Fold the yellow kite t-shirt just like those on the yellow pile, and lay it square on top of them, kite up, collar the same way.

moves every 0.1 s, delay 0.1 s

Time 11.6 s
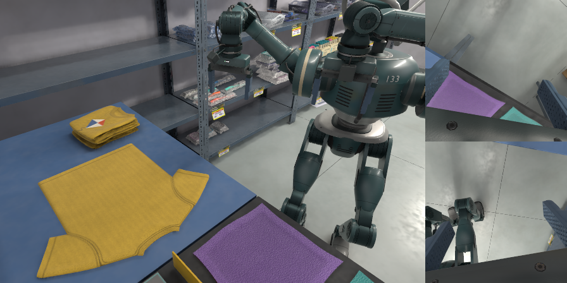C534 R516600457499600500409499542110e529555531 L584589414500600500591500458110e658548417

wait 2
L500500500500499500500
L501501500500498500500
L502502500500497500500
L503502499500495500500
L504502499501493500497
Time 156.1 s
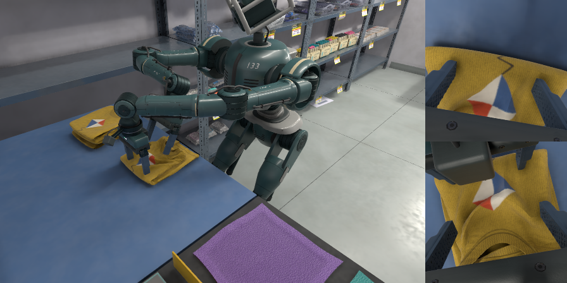C534 R454640442464587466432500573103e434593523 L441650429500600500432500574094e516596433

L500504500500500500497
hold
hold
hold
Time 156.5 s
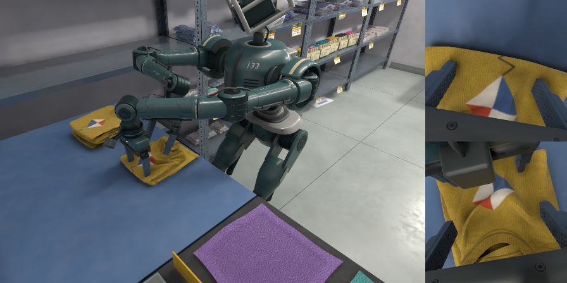C534 R454640442464587466432500573103e434593523 L441652429500600500432500573094e516597432

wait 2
L500501500
L500502500500500500503
hold
L500502500500500500497
L500502500
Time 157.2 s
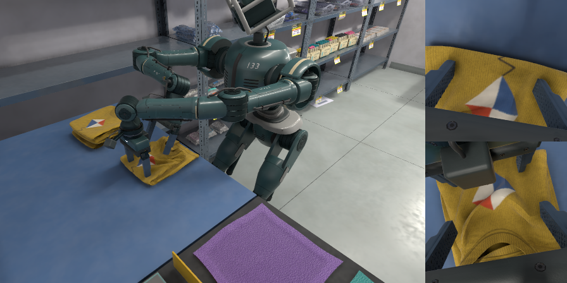C534 R454640442464587466432500573103e434593523 L441652429500600500432500573097e516597432

hold
L500502500
L500502500
L500502500
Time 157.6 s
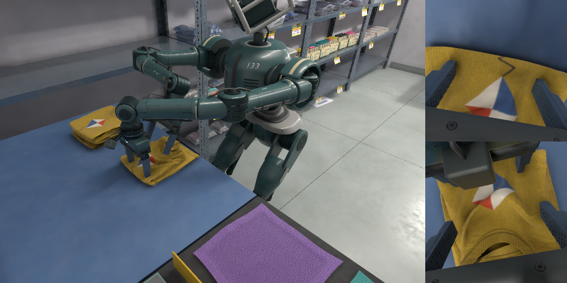C534 R454640442464587466432500573103e434593523 L441653429500600500432500573094e516598432

L500502500500500499503
hold
L500502500
L500502500500500500497
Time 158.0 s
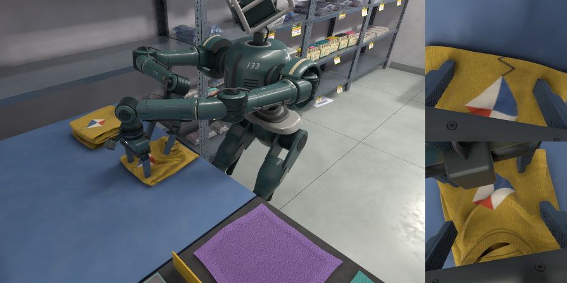C534 R454640442464587466432500573103e434593523 L441653429500600500432500573097e516598433

hold
hold
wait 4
L500502500500500500503
hold
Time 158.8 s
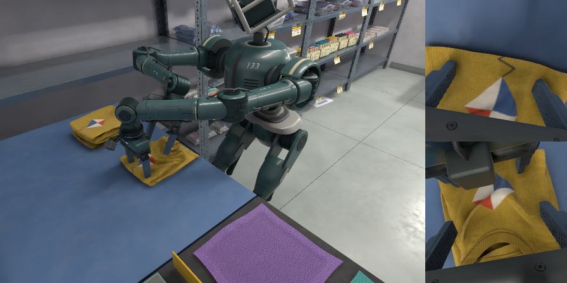C534 R454640442464587466432500573103e434593523 L441654429500600500432500573094e516598433

L500503500
L500503500500500500497
hold
hold
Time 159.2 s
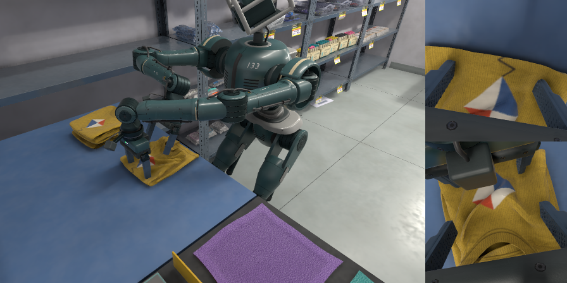C534 R454640442464587466432500573103e434593523 L441654429500600500432500573094e516598433

L500503499
hold
L500503500
L500503500500500500503
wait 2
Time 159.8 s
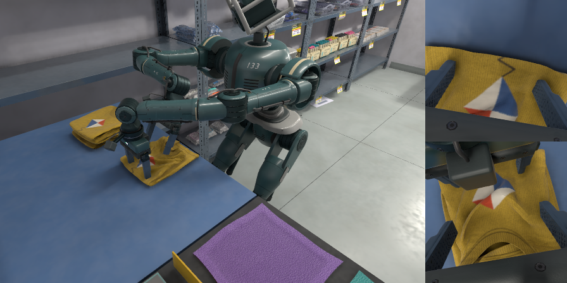C534 R454640442464587466432500573103e434593523 L441654429500600500432500573096e516598433

L501503500500500499497
hold
L500503500
L500503500500500500500
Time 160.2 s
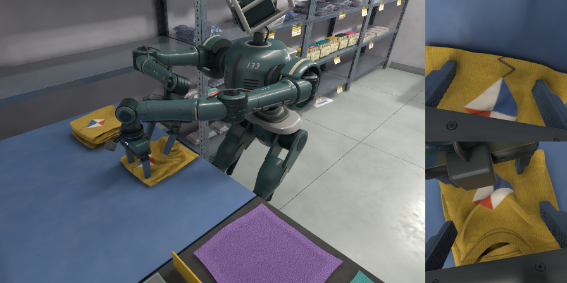C534 R454640442464587466432500573103e434593523 L441654429500600500432500573094e516598433

hold
hold
R500501499 L500503500500500500503
R500502499
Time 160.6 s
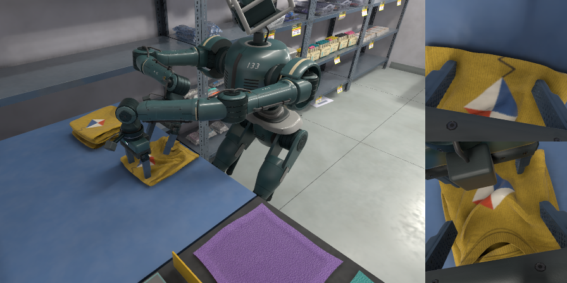C534 R454640442464587466432500573103e434593523 L441654429500600500432500573094e516598432

R499505499
R499507500 L500503500500500499497
R499508500
R499510500
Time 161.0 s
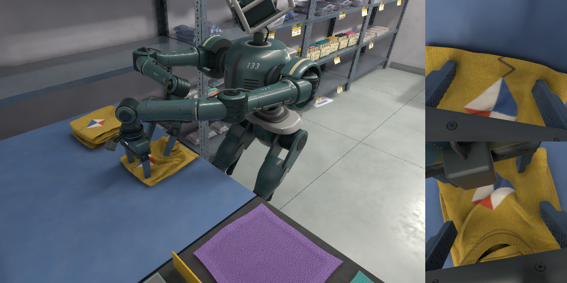C534 R454642442464587466432500573103e434594523 L441654429500600500432500573094e516598433

R499511500
R500511500
R501511500
R502511501 L501504499500500500503
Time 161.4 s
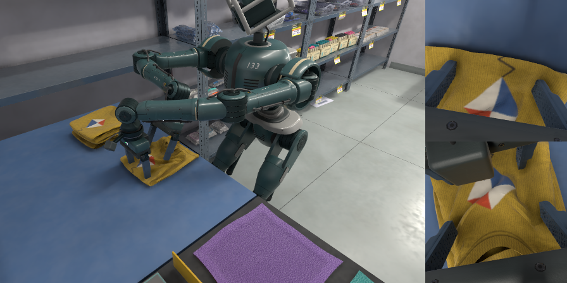C534 R454646442463587466432500573103e433596523 L441654429500600500432500573094e516598433

R503510502
R504508504
R505505505 L500503500500500499497
R507502506e499497502
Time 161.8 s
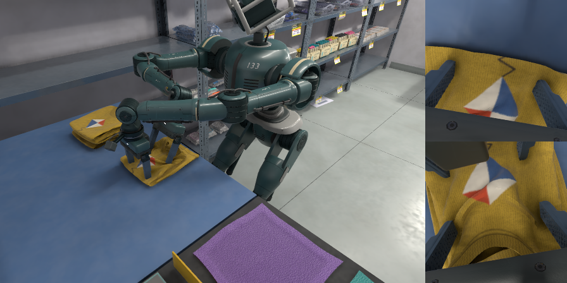C534 R455650443463587466432500573103e433598523 L441654429500600500432500573096e516598432

R508501507 L500504500
R508501508
R508501508
R508501508501500500503 L500503500
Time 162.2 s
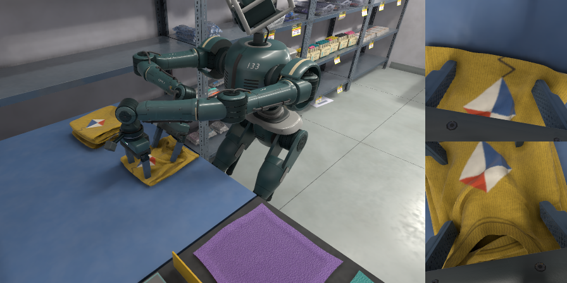C534 R458651446463587466432500573103e433598524 L441654429500600500432500573094e516599433

R508500507501500499500 L500503500500500500503
R509500507501500499500
R508500507501500499500
R508500507501500499500 L500504500500500500497
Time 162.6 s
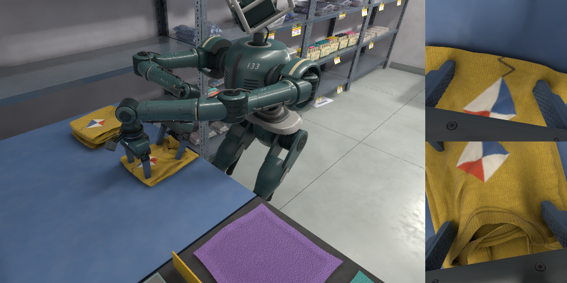C534 R462651449464587467432500573106e433598524 L441654429500600500432500573096e516599433

R506500506501500499500
R505501505501500499500
R503501503
R502501502
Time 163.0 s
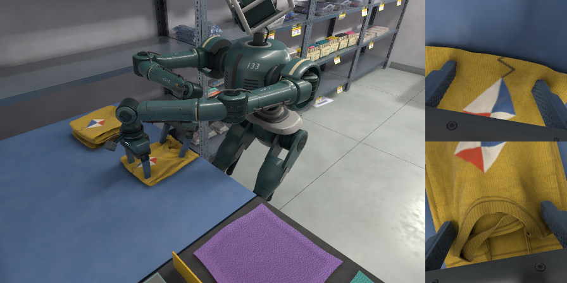C534 R465651452465588468432500573106e433598524 L441654429499600500432499573094e516599432

hold
R500500500 L500503499500500499503
hold
hold
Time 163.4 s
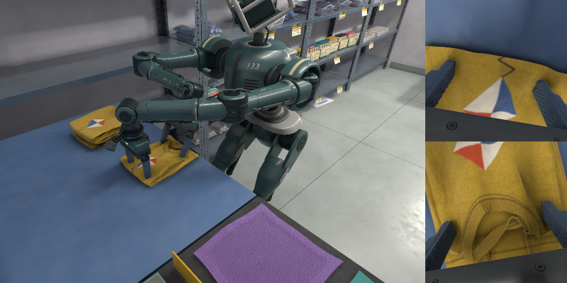C534 R465651452465588468432500573106e433598524 L441654429500600500432500573096e516599433

L500504500500500500497
hold
L500503500499500500490
hold
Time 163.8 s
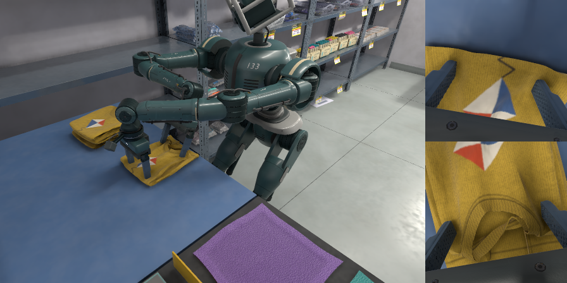C534 R465651452465588468432500573106e433598524 L441654429500600500432500573090e516599433

L501504500500500500510
hold
hold
hold
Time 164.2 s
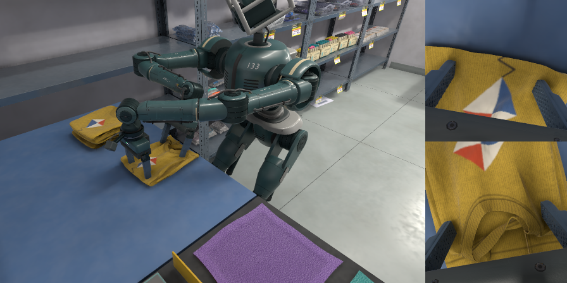C534 R465651452465588468432500573106e433598524 L441654429499600500432499573096e516599432

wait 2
R502501502501500499500
R505501504
R507501506501500499500
R508500507501500499503
R509501508501500498500
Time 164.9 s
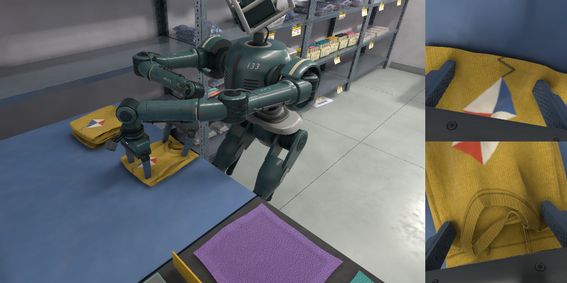C534 R467651454466589469432500573106e433598524 L441654429499600500432500573096e516599432

R509501508e501497499
R507501507501500499500
R505500505501500499500 L500504500
R503501503
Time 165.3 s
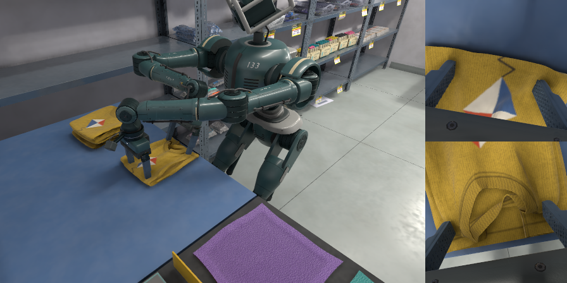C534 R470651457468590470432500573109e433597524 L441654429499600500432499573096e516598432

hold
hold
hold
R501500500
R502500502
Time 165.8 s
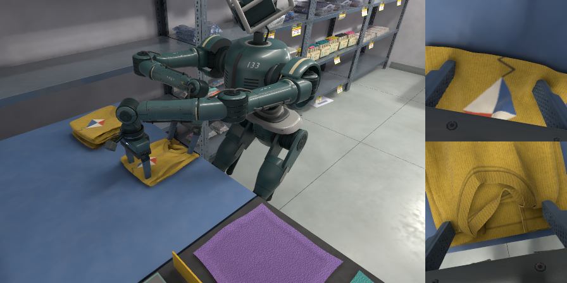C534 R471651458468590471432500573109e433598524 L441654429499600500432500573096e516598432

R504500504501500499500
R506501505
R508501506502500499500
R509501508502500498500
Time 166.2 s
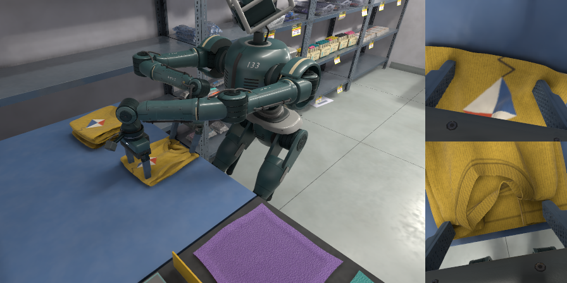C534 R473651460469591471432500573109e433598524 L441654429499600500432500573096e516598432

R508500507502500498500
R506500506502500498500
R505500504502500498500
R503499503502500497500
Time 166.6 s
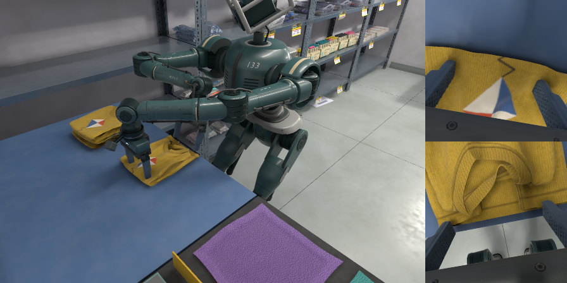C534 R476651462472592474432500573109e433598523 L441654429499600500432499573096e516598432

R502496502502500497500
R501492501502500497500
R501489501503500498500
R501489501503500497500
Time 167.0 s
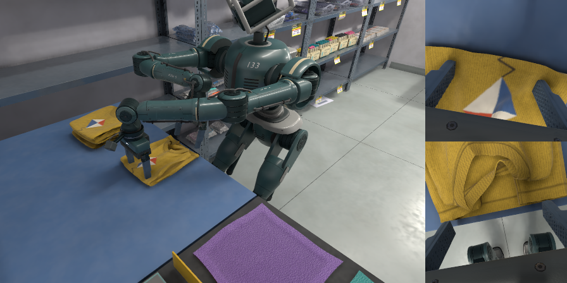C534 R477649463475594477432500573109e433598523 L441654429499600500432500573096e516598432

R501490500502500497500
R499491499502500498500
R498491498502500498500
R498491498502500498500
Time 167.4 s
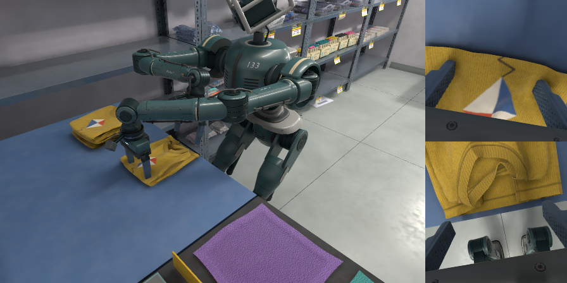C534 R477644463478596480432500573109e433596524 L441654429499600500432500573096e516598432

R497492498502500498500
R496492496
R496493496501500498500
R496494497
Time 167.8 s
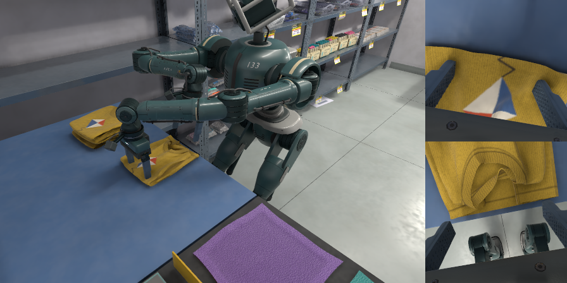C534 R476641462481597482432500573109e433594524 L441654429499600500432500573096e516598432

R497496498501500499500
R498498499
hold
R499500499
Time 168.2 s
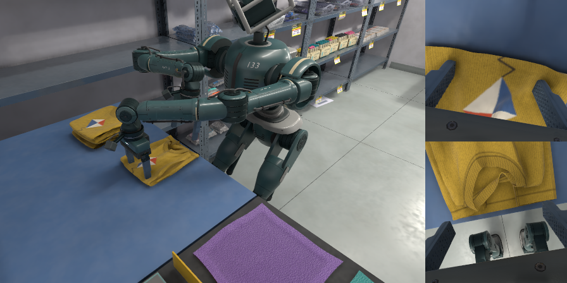C534 R475639462482597483432500573109e433594524 L441654429499600500432500573096e516598432

hold
hold
R499500499501501500460
R497500497501501500460
R495501494500500499460
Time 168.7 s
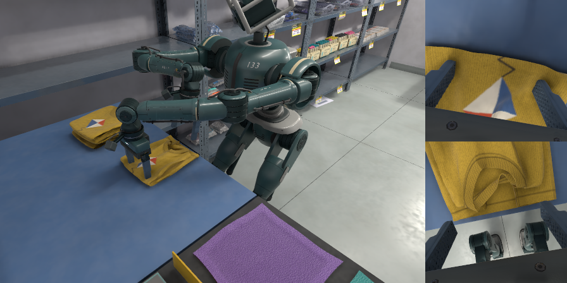C534 R475639461482597484432499574099e433594524 L441654429499600500432500573096e516598432

R493501492500500499460
R491501492501500499460
R492502491501500499460
R492502491501500499460
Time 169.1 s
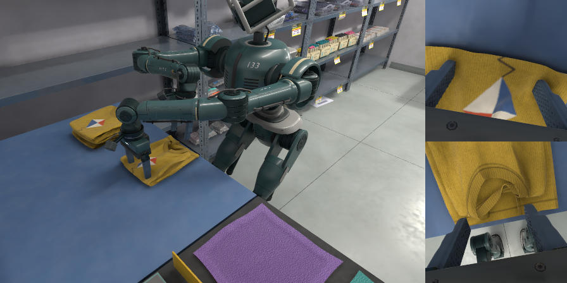C534 R472639458483597485432500574063e434594523 L441654429499600500432500573096e516598432

R493502491501500499460
R493502492501500499460
R493503492500500500460
R494505492500500500500e502499497
